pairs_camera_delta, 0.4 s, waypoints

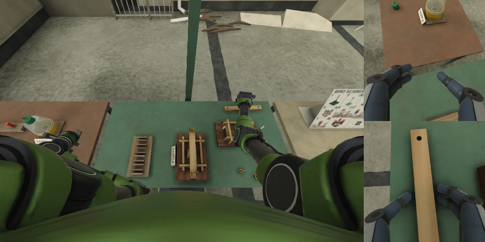R 491 -110 1024, 42 45 79, 3 86 -51, 51, tips 0 -35 145, 12 34 146, -12 34 147. L -558 117 654, -51 25 82, 31 -84 45, 50, tips 0 34 145, 12 -33 146, -12 -33 147. Base. Head 0 62. Camera 875, 0 -47 -88

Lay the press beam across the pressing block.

R: position x=-1 y=+1 z=+2 rotation rx=+0.1 ry=-0.1 rz=+0.0 grip=-8 thumb thumb_x=+0 thumb_y=+8 thumb_z=+0 index index_x=+0 index_y=-8 index_z=+0 middle middle_x=+0 middle_y=-8 middle_z=+0 | L: position x=+0 y=+0 z=+0 grip=+1 thumb thumb_x=+0 thumb_y=-1 thumb_z=+0 index index_x=+0 index_y=+0 index_z=+0 middle middle_x=+0 middle_y=+1 middle_z=+0 | base forward=+0 left=+0 turn_left=+0.0
